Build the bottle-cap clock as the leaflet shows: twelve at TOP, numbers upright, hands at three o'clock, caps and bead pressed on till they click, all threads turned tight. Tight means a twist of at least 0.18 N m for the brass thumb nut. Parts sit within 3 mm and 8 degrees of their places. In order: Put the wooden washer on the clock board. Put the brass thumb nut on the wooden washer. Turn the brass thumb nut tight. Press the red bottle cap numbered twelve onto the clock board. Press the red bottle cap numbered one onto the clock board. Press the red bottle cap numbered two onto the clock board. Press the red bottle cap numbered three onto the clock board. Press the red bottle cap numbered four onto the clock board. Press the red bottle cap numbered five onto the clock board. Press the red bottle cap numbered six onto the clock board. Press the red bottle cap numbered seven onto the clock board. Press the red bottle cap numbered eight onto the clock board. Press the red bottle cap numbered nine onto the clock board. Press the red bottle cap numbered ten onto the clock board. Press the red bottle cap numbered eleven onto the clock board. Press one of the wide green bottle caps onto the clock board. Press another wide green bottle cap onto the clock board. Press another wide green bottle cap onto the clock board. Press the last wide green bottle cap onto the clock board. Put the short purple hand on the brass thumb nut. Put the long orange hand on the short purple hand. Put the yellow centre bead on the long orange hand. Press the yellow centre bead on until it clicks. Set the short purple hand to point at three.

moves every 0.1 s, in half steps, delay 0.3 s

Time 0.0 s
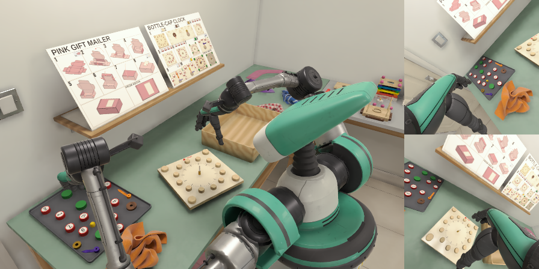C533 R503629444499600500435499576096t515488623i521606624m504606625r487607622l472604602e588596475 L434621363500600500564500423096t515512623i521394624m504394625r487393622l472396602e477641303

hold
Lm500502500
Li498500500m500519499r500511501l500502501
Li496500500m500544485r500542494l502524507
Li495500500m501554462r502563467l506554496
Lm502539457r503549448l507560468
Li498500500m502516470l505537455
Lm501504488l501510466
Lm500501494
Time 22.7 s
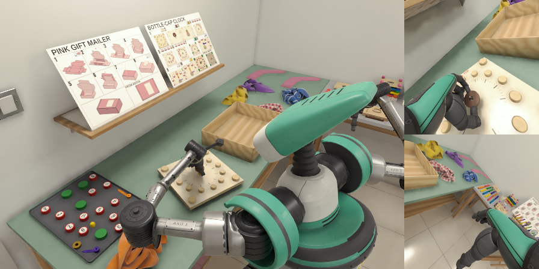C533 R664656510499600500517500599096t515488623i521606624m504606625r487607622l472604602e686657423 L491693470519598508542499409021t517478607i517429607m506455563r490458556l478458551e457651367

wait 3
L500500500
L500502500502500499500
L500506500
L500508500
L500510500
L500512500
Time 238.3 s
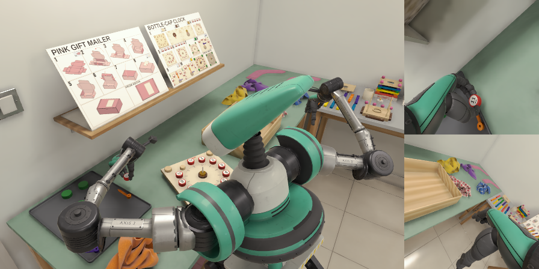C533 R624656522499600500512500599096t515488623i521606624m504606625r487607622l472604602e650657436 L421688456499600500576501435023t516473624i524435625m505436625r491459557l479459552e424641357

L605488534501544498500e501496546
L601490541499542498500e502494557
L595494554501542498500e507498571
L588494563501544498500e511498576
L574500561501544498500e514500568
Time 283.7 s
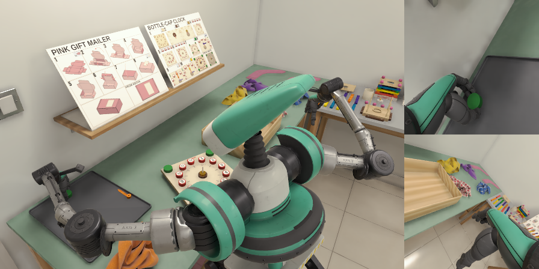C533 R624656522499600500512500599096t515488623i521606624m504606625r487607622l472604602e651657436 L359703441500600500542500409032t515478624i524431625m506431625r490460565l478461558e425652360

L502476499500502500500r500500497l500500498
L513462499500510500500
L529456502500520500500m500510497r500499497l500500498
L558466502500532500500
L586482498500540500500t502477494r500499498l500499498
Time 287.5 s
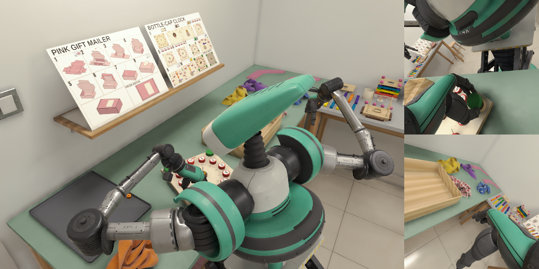C533 R624656522499600500512500599096t515488623i521606624m504606625r487607622l472604602e651657436 L489689431500600500400500491030t515477624i524431625m506431625r490457556l478458551e425654362

L496510499
L500510500
L500510500
L500508500
L500504500
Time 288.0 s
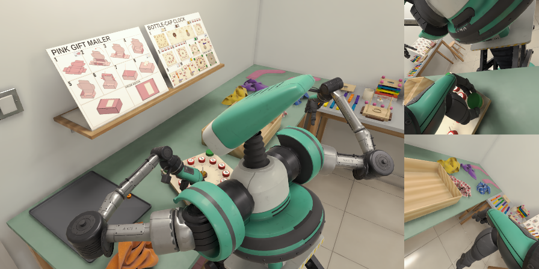C533 R624656522499600500512500599096t515488623i521606624m504606625r487607622l472604602e651657436 L487692431500600500400500491030t515477624i524431625m506431625r490457556l478458551e425655361

hold
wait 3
L500502500
L500506500
L500510500
L500512500
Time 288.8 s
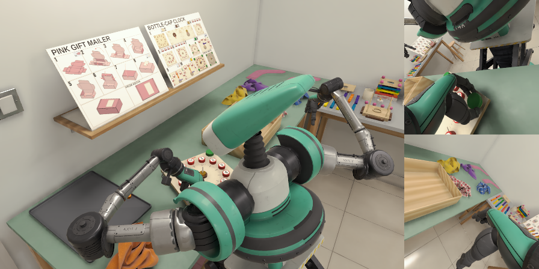C533 R624656522499600500512500599096t515488623i521606624m504606625r487607622l472604602e651657436 L487693431500600500400500491030t515477624i524431625m506431625r490457556l478458551e425655361

L501512498
L501512498
L501514498
L498518499t504474492m499512496
L499522498e499502496
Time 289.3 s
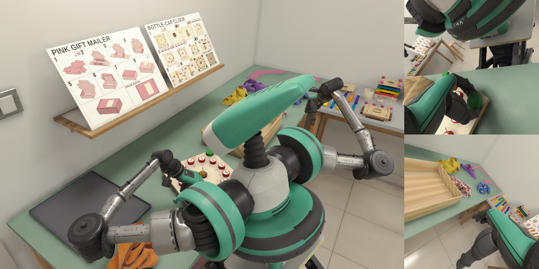C533 R624656522499600500512500599096t515488623i521606624m504606625r487607622l472604602e651657436 L487695431500600500400500491030t515477624i524431625m506431625r490457556l478458551e425656361

L500500500500500500500t503475493
L498500499
hold
hold
hold
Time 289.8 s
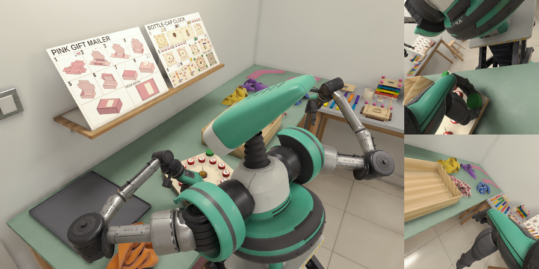C533 R624656522499600500512500599096t515488623i521606624m504606625r487607622l472604602e651657436 L488696431499600500400499491030t514477624i524432625m505432625r490457556l478458551e425656361

hold
Lt502477494i498512497m500510497
L498498499499500498500t501489498i499506499m500505499
L498490499t500501500i500499500m499500500
L497480497t500501500m500499500
L491460493499494502500t500501500i500499500m500499500
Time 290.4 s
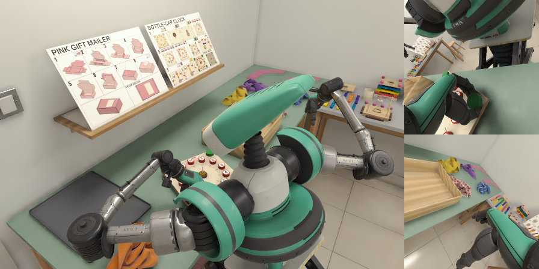C533 R624656522499600500512500599096t515488623i521606624m504606625r487607622l472604602e651657436 L488696431500600500400500491031t514477624i524431625m505432625r490457556l478458551e425656360

L482446489499486502500t500502500i500499500m501499499
L461444476500476500500t500504500i500495500m500495500r500501502l500501501
L436450461500470500500m501495500r500500504l500500503
L415464449500468500500t501501500r500501504l500501503
L404476441498468499500i499499500r500503504l501502506
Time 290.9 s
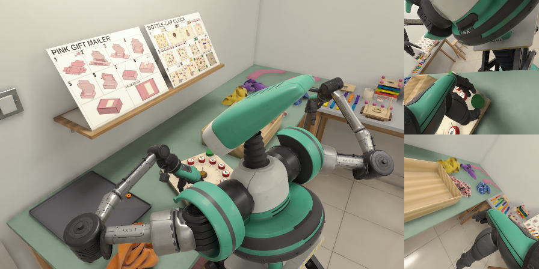C533 R624656522499600500512500599096t515488623i521606624m504606625r487607622l472604602e650657436 L485686429500600500401500484036t514480624i524429626m505429625r490457556l478458551e425653358

L401484440498466499500r500502504
L399488440500466500500r500501505l500500503
L397492439500468500500l500500502
L397492439498468499500
L397490439498466499500
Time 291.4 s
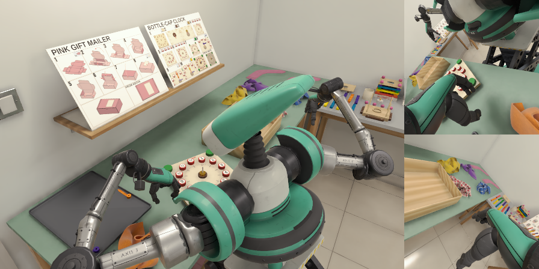C533 R624656522499600500512500599096t515488623i521606624m504606625r487607622l472604602e650657436 L461679414500600500411500455042t515482624i524425625m506425625r490460563l478461558e431646329

L397490439500466500500
L397492437499468502500
L399498438498468501500e529492473
L402520443498468501500e523498479
L411544447498466501500e520500483
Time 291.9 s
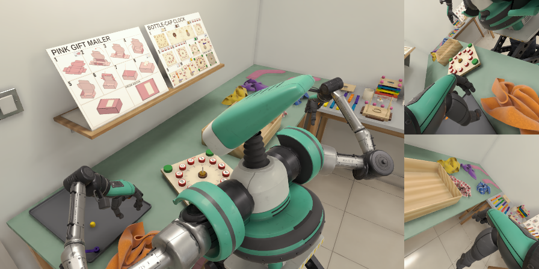C533 R624656522499600500512500599096t515488623i521606624m504606625r487607622l472604602e651657436 L433676397501600501429501430042t515482624i523425625m506425625r490460566l478461559e445639309

L431568459498466499500e516498486
L454580472500468500500
L475574485499468502500
L491558493499470502500
L498538499499478502500
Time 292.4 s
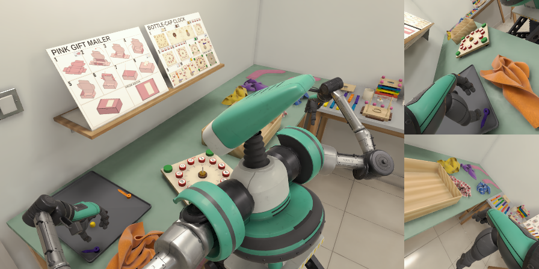C533 R624656522499600500512500599096t515488623i521606624m504606625r487607622l472604602e651657436 L411686383502600500453501412042t515482624i523425625m506425625r490460566l478461559e451638303

L501522502500484500500
L502510501500490500500
L500506500
hold
hold
